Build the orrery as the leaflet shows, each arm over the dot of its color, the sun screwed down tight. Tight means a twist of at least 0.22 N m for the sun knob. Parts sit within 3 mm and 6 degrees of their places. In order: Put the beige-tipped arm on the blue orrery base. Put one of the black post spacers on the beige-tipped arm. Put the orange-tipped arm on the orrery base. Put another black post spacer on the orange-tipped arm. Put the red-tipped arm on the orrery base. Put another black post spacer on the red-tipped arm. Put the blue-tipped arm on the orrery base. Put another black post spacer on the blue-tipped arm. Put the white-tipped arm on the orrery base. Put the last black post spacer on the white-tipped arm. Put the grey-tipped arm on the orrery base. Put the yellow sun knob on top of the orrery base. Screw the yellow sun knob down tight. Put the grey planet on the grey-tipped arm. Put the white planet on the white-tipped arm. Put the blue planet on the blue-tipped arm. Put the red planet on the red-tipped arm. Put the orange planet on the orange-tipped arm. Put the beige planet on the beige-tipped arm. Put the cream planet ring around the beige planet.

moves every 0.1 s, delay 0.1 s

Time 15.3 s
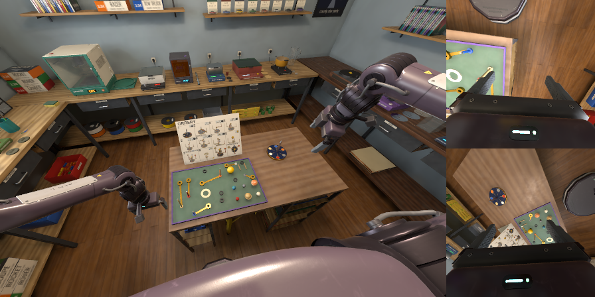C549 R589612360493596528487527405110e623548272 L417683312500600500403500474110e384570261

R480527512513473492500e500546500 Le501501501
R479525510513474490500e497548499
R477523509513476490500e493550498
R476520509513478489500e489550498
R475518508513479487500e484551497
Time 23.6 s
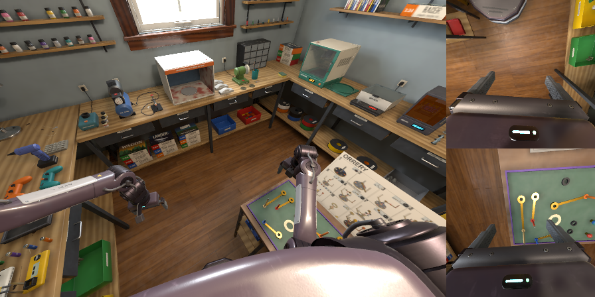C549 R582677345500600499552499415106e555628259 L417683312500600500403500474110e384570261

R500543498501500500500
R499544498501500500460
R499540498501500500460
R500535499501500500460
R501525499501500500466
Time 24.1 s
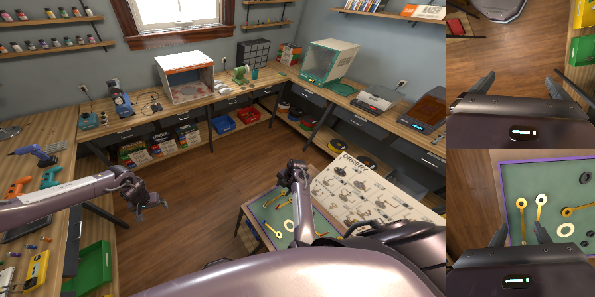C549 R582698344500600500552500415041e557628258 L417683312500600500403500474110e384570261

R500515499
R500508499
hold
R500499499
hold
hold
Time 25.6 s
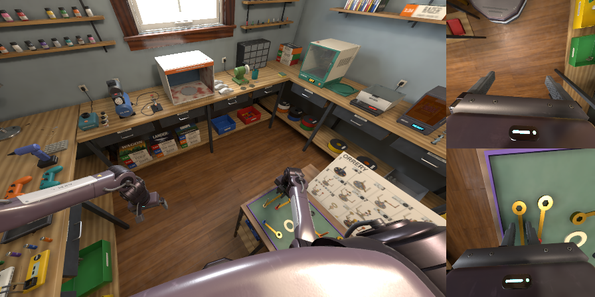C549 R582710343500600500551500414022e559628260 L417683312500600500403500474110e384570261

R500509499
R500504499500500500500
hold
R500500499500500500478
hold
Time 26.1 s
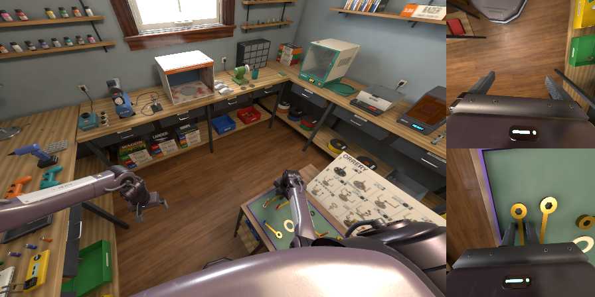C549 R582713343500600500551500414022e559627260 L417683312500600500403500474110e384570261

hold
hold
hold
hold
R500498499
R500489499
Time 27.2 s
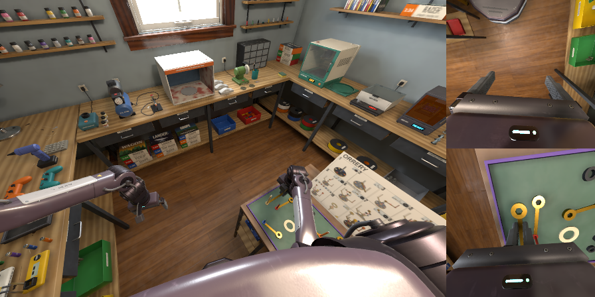C549 R585697340500600500545500411009e556628254 L417683312500600500403500474110e384570261

R524461477499510500500
R526464476500510500500
R525468477500509500500
R523472479499507500500e500500498
R518479484499505500500e503500499
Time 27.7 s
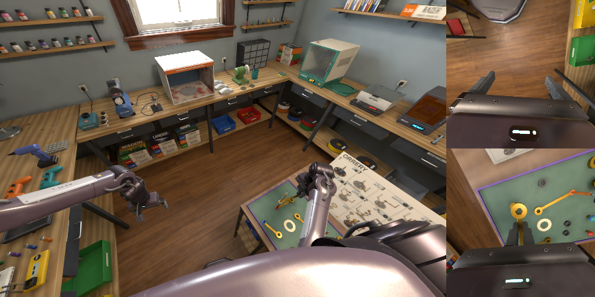C549 R598678328500600500528500404009e552629250 L417683312500600500403500474110e384570261

R512486489e503500500
R507493494500501500500e502500501
Re502500501
hold
hold
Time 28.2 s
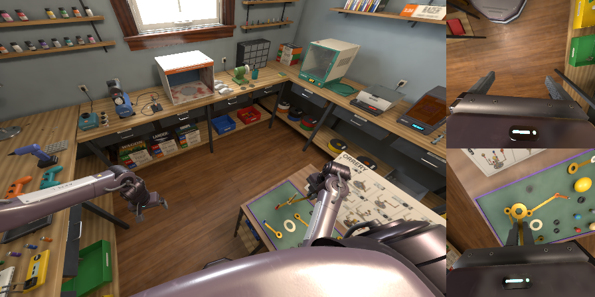C549 R603672324500600500525500403009e552629250 L417683312500600500403500474110e384570261

B499499499
B491497495
B478493487
B464489479
B453486473
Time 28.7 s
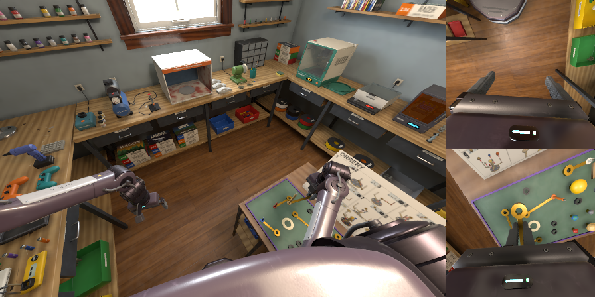C549 R604672322501600499525499403009e554629246 L418684310501600500403501474110e386569258

B449485471
B451485472
B459487477
B472491484
B487496492
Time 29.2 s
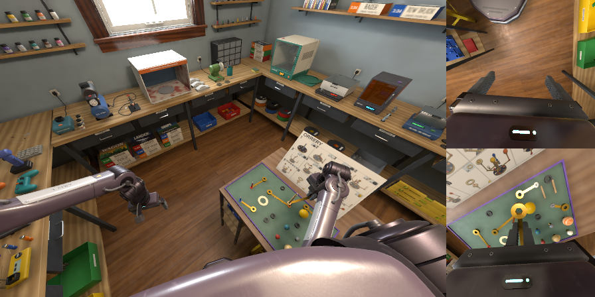C548 R602673325500600500525500403009e551629251 L416683313500600500403500474110e383570264

B492497495
B484492490
B469485482
B457480476
B451478472
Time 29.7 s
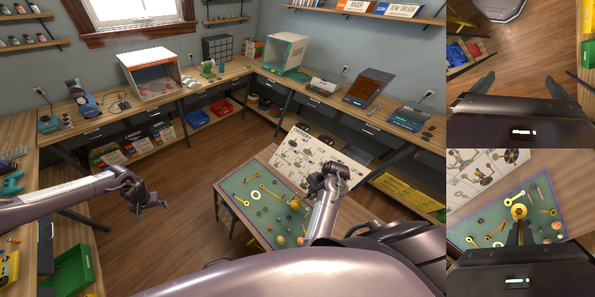C549 R605672322501600499525498403009e558628243 L419684310501600499403501474110e389569256

B451478472
B458481476
B469486483
B484493491
hold
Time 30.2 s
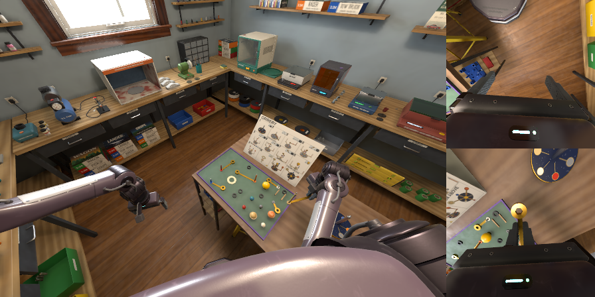C548 R601673326500600500525500403009e550629252 L415683313500600500403500474110e382570264

hold
hold
hold
hold
hold
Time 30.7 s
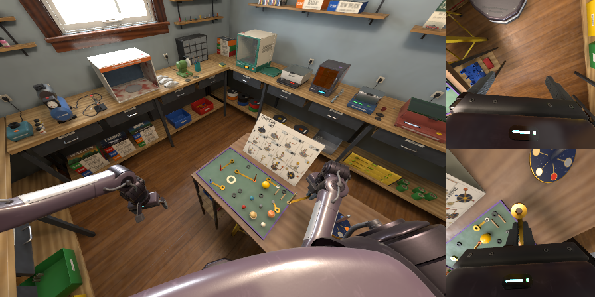C549 R603672324500600499525499403009e553629249 L417683312500600500403500474110e384570260

hold
hold
hold
hold
R505496497500507500500
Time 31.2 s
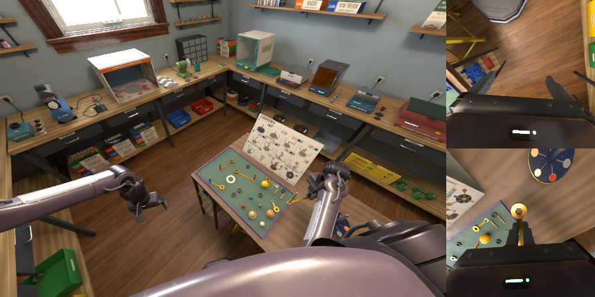C549 R603673324500600499525499403009e553629250 L417683312500600500403500474110e384570261

R511492496500515500500
R518492496500522500500
R522495496500528500500
R524497496500532500500
R524497495500533500500
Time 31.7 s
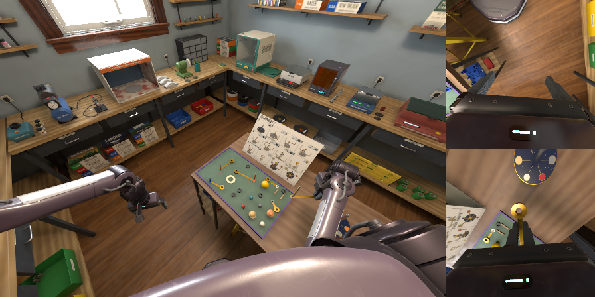C549 R611670323500600499486499401009e557629253 L417683312500600500403500474110e384570261

R523497495500532499500
R522498495500532499500
R522499495500533500500
R522499495500533500500
R522499495500533499500
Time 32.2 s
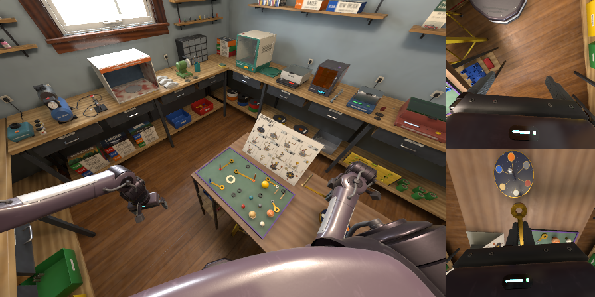C549 R625669320500600499426499433009e564627255 L417683312500600500403500474110e384570261

R522500496500533499500
R523502496500533500500
R523504495501532500500
R521507495501530499500
R519509496500527499500
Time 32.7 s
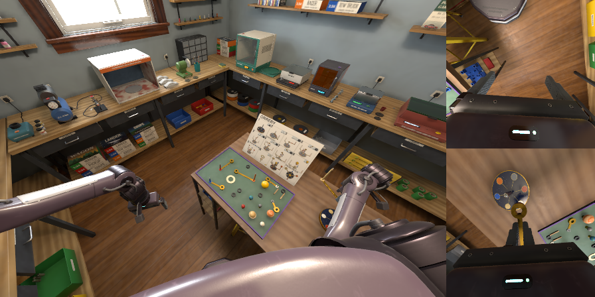C549 R637671319500600500401500484009e571625260 L417683312500600500403500474110e384570261

R512511497500518500500
R506510497500510500500
R502506498
R501501499
R499500499500500500500
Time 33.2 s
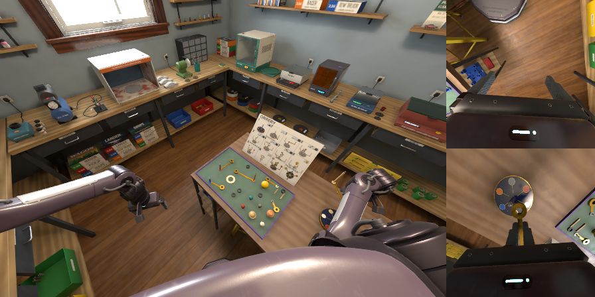C549 R642676318500600499400500509009e573625262 L417683312500600500403500474110e384570261

R499499499
hold
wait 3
R499498499
hold
R499499498
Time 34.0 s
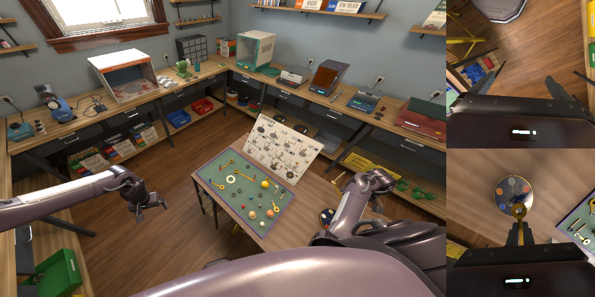C549 R641676318500600499400500509009e573625262 L417683312500600500403500474110e384570261

hold
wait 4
R507502497
R514506494501500500500
R513509494
R508510496
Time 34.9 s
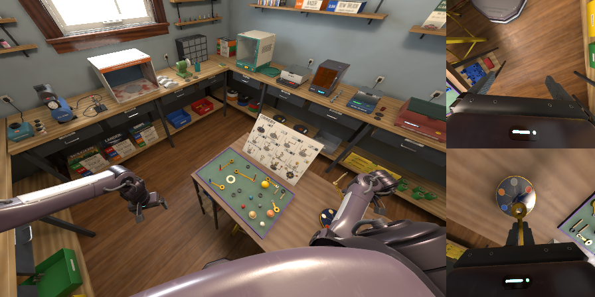C549 R645678316500600500400500509009e574624264 L417683312500600500403500474110e384570261

R503505498
hold
hold
hold
hold
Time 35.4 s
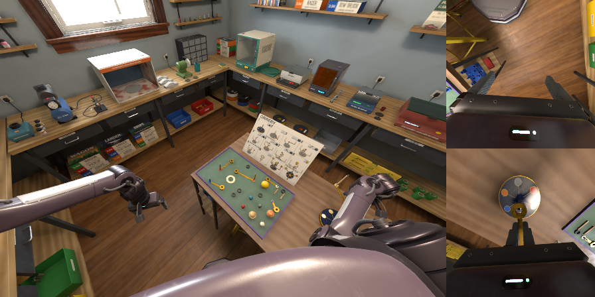C549 R647681316500600500400500509009e574624265 L417683312500600500403500474110e384570261

R500506499
R500511499
R500511499
R499509499
R499513499
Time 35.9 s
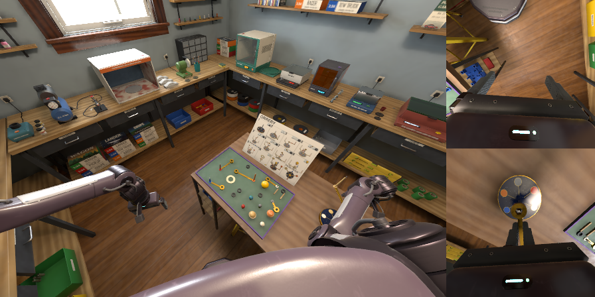C549 R647685316500600500400500509009e573623266 L417683312500600500403500474110e384570261

R499519499
R500522499e498497511
R500524499
R500525499
R500525499
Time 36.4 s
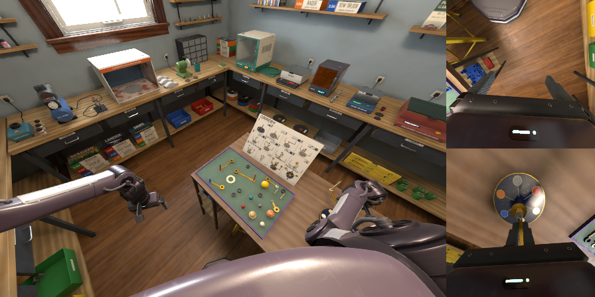C549 R647697316500600500400500509009e573622271 L417683312500600500403500474110e384570261

R500525499
R500524499
R500519499
R500512499
R500505499
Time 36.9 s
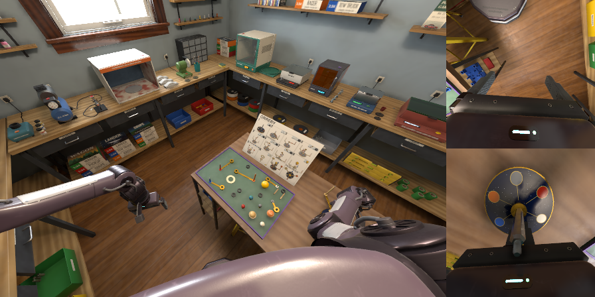C549 R647711316500600500400500509009e576620274 L417683312500600500403500474110e384570261

hold
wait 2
R500500499500500500514
R500500499500500500512
hold
hold
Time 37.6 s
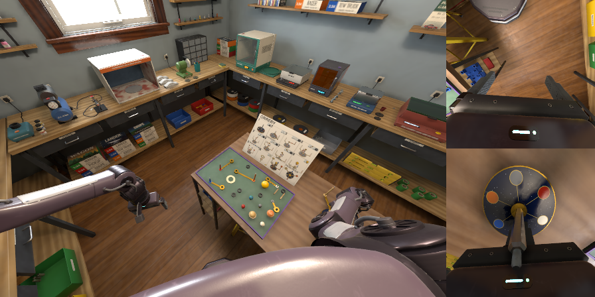C549 R647711316500600500400500509014e577620274 L417683312500600500403500474110e384570261

hold
R499500499
R499498499
R499488499
R500476499
R500462498
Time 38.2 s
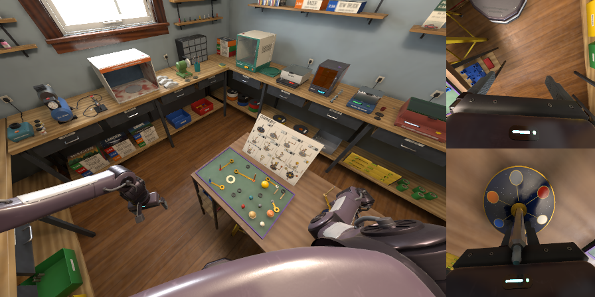C549 R647708316500600500400500509021e574621273 L416683312500600500403500474110e383570261

R498453499500500500519
R492453501499497500500
R483460504498492500500
R468476508496483500500
R456492513493475500500
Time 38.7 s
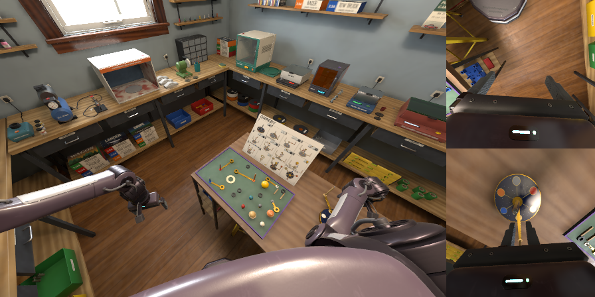C549 R642685318501600498400501500036e571625263 L417683312500600500403500474110e384570261

R450501515492471499500
R450502515492469498500
R450503514492468497500
R452504514493468496500
R452504514493467495500
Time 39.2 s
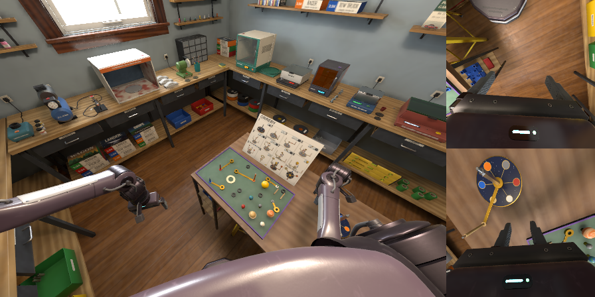C549 R613686327513598485420501440040e570627253 L417683312500600500403500474110e384570261

R452504514494466494500
R452504514495466494500
R452504514496467493500
R452504515497467492500
R452505515498468492500
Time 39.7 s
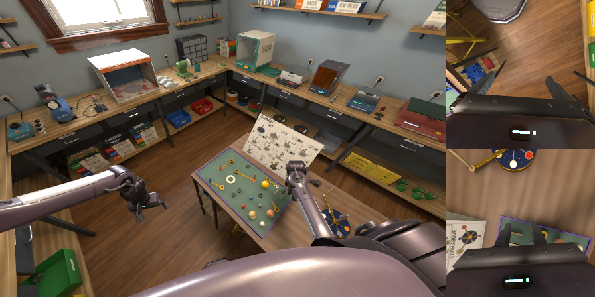C549 R586689335535593490472500404040e578624252 L417683312500600500403500474110e384570261

R452506515499469492500
R453508515500470493500
R456512514501473494500
R462514513501478495500
R475515509501487497500
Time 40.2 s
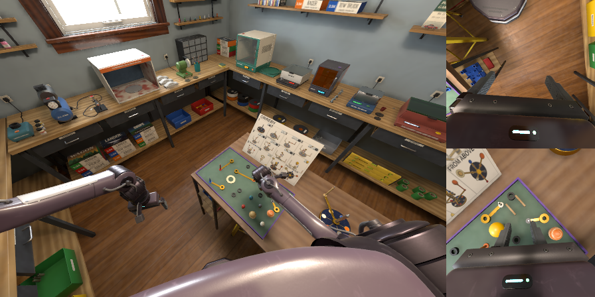C549 R563694342547588510521500402040e582621264 L417683312500600500403500474110e384570261

R487513505501495499500
R494508501
R498502500
hold
hold
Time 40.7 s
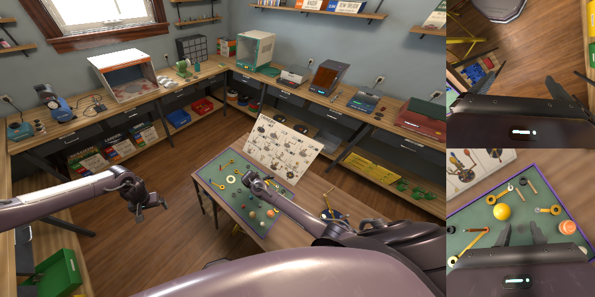C549 R557699344548586514529500404040e580621267 L417683312500600500403500474110e384570261

hold
hold
hold
R502500499
hold
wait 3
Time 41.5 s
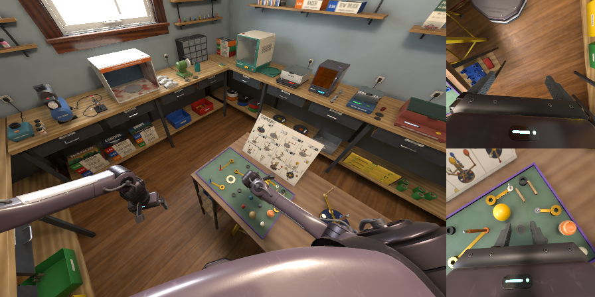C549 R557699344548587514529500404040e580621266 L417683312500600500403500474110e384570261

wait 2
R500510501e490503502
R499520502
R499523500
R499521500
R500516499
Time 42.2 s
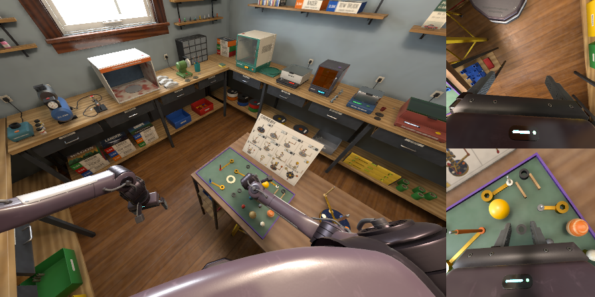C549 R557709345548586514529500404040e575622268 L417683312500600500403500474110e384570261

R500510499
R501505499
hold
hold
R500499499500500501460
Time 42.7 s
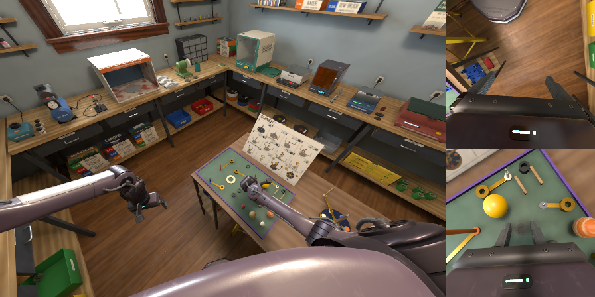C549 R557712345548587514529500404040e574623269 L417683312500600500403500474110e384570261

hold
hold
hold
hold
hold
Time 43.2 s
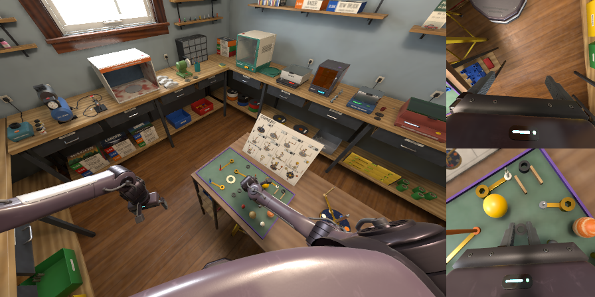C549 R557712345547587514529500404024e574623268 L417683312500600500403500474110e384570261

R501497499
R501488499
R501477499500499500500
R502465497500493500500
R504456494500487499500
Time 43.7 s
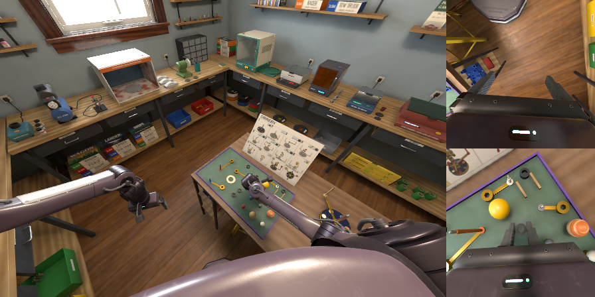C549 R557702344546587517534500406024e580621265 L417683312500600500403500474110e384570261

R509453488500485499500
R513456481500483500500
R517464474500482500500
R521472469500483500500
R524480466500483500500
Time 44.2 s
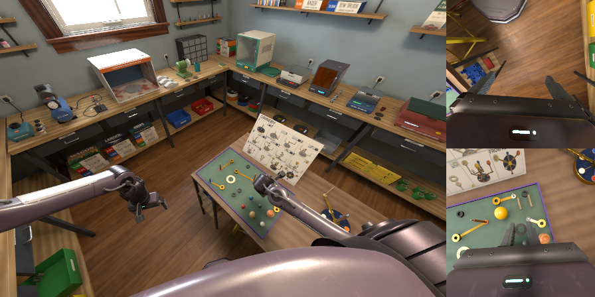C549 R564681334539587531561500421024e600612249 L417683312500600500403500474110e384570261

R525487464500482499500e529469458
R525494464500482499500e527464461
R526497465500482500500
R528499467500482500500
R529499470500483500500
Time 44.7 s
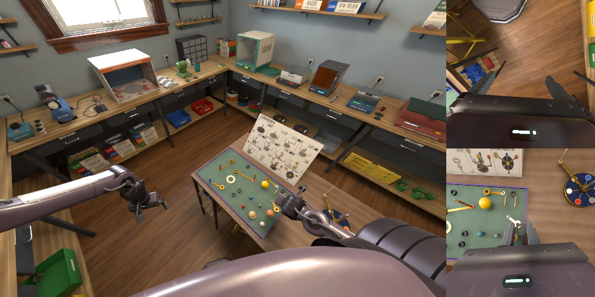C549 R578677315526587542585500447024e615590228 L417683312500600500403500474110e384570262

R526499478500486500500
R522499484500488500500e497481472
R522500487500490499500e474504450
R528499488501488499500e458515442
R536499489501485500500e460513455
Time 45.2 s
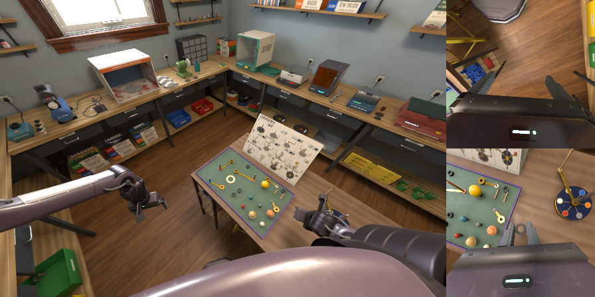C549 R592677307515587548595500470024e608582206 L417683312500600500403500474110e384570262

R541499492500483500500e476508477
R544499498500483500500e490508495
R546500504499483500500e498513507
R546501508499482500500e503518517
R546500511500482500500e508520526
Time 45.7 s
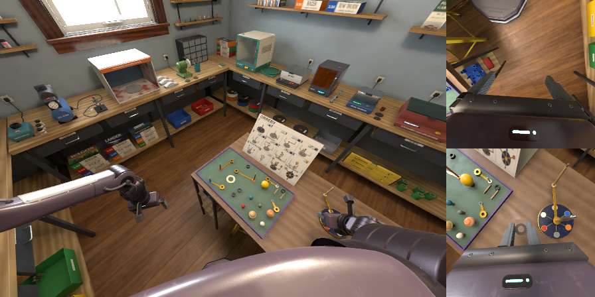C549 R617677307499587550600500503024e601589204 L416683313500600500403500474110e384570262

R546499513500483500500e514517533
R545498513500485500500e523505538
R542498513500487500500e528493539
R534498511500491500500e523491532
R524499507
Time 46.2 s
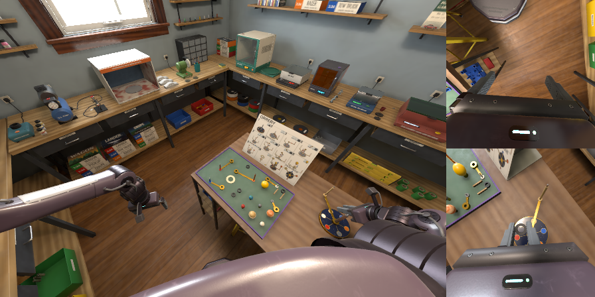C549 R640676314485586548596500529024e612590222 L416683312500600500403500474110e383570262

R513499502
R504498500
hold
R500499499
R500500499
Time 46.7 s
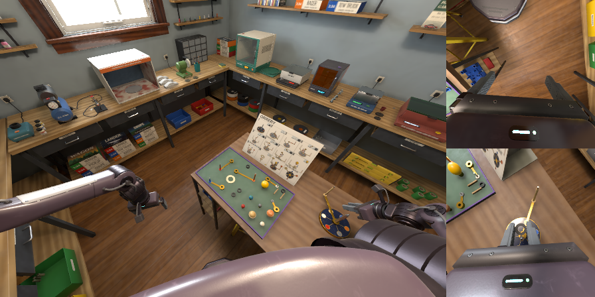C549 R644676315485587548596500529024e614589225 L416683312500600500403500474110e383570262

hold
hold
hold
hold
hold
hold
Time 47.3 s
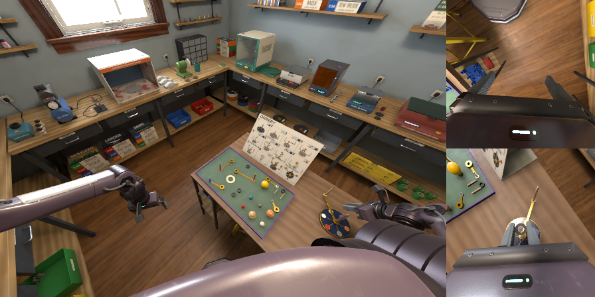C549 R644676315485587548596500529024e614589225 L416683312500600500403500474110e383570262

R498498498
hold
hold
hold
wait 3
R502502490
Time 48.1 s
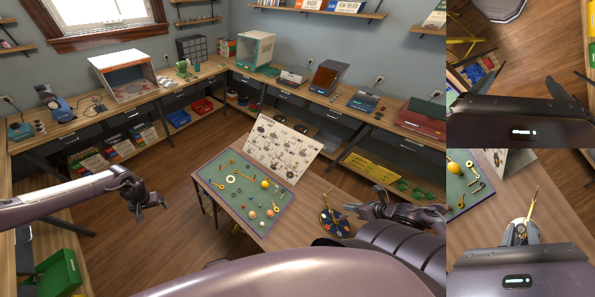C549 R643676315485586548596500529024e614589224 L416683312500600500403500474110e383570262

R505506481
R504511483
R502514490
R500513496499500499500
R499510499
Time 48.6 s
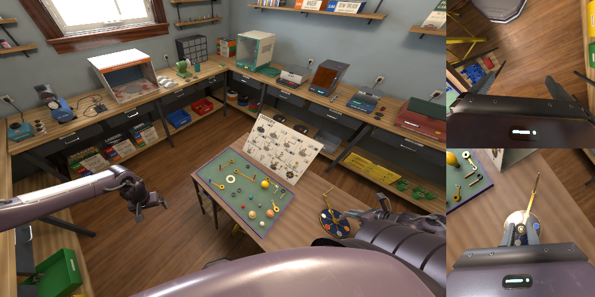C548 R645683309486587547596500529024e613590223 L416683313500600500403500474110e383570262

R500510499
R499514498
R499518499
R499522499
R500524499
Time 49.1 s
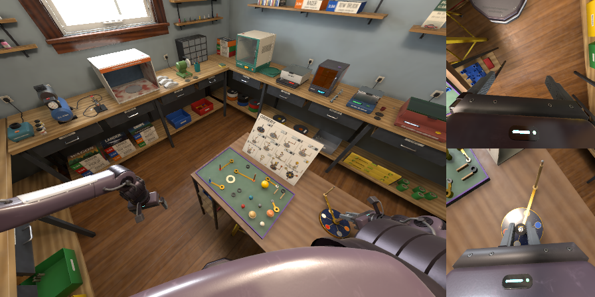C549 R645692309486587547596500529024e612593228 L416683312500600500403500474110e383570262

R500525499e500506516
R499525499e502504518
R499524499e501504518
R500519499e501504515
R500512499e500503511
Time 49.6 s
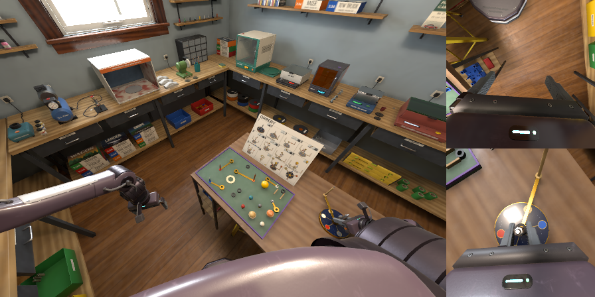C549 R645705309486587547596500529023e613596236 L416683312500600500403500474110e383570262

hold
R499500499
hold
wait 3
R499500499501500500514
hold
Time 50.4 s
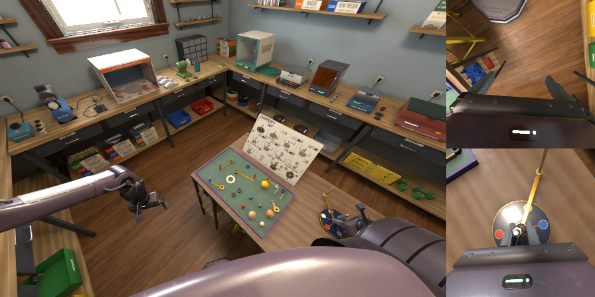C549 R645707309486587547596500529023e613597237 L416683312500600500403500474110e384570262

R499500498500500500500
hold
hold
hold
R500492499
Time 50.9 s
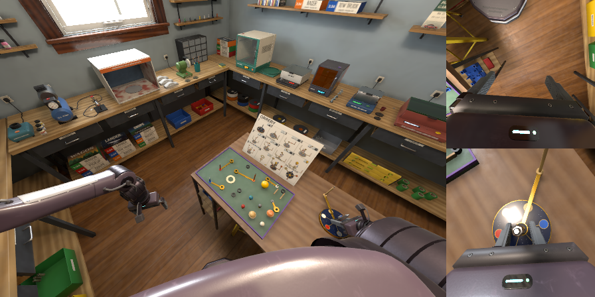C549 R645707309486587547596500529037e613597237 L416683312500600500403500474110e383570262

R500481499
R499468499
R499457499
R499451499500501500485
R499449499
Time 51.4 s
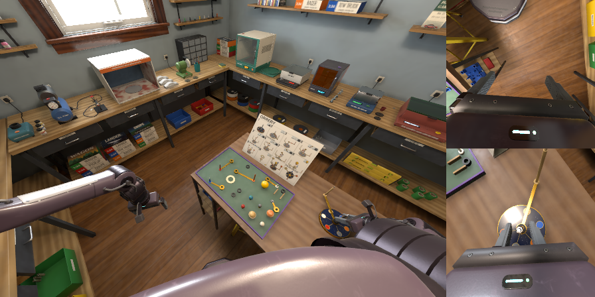C549 R645692309486587547596499529037e616586226 L416683312500600500403500474110e383570262

R498459500500509501500e493496476
R499478501498523500500e476525475
R498491500497532500500e465540479
R497495500497535500500e468533486
R497496500497535500500e477523493
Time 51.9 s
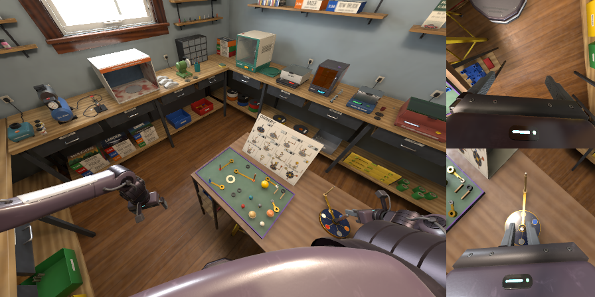C549 R645677310504588546600500492022e604596215 L416683313500600500403500474110e383570262

R497496500498535501500e482519498
R497497500498535501500e485519504
R497497500497535501500
R497497500498535502500
R496498500498535502500e485523521
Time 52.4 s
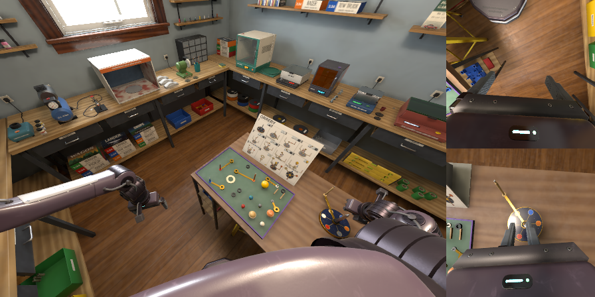C549 R643675310529591530573500431022e596606217 L416683313500600500403500474110e384570262

R496498500498535502500e482526527
R496497500499535502500e480527531
R497497500500535502500e478526533
R497498500500535502500
R496498500501534502500
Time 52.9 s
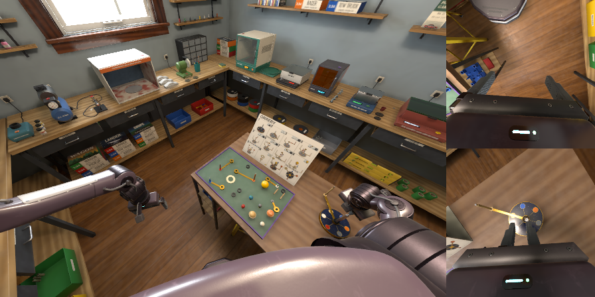C549 R642674310537593506514501401022e584620233 L417683312500600500403500474110e384570262

R496498500502534501500
R497498500504535501500
R497498500505535500500
R497498500507534499500
R497498500508533499500
